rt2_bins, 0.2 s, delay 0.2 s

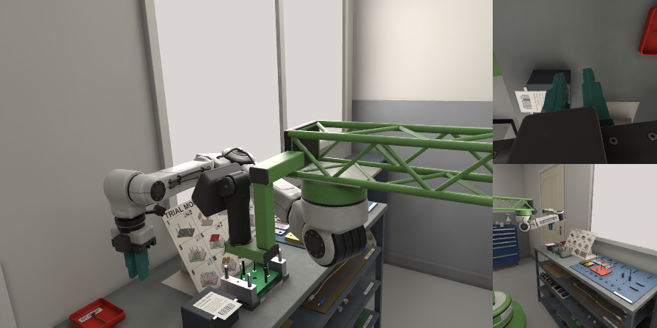R 732 241 233, 0 -1 -100, 98 18 0, 20. Base. Camera 4 736 717, 58 -77 -26, -80 -59 -6

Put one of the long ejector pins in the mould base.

0 128 128 128 128 128 128 201 124 112 128
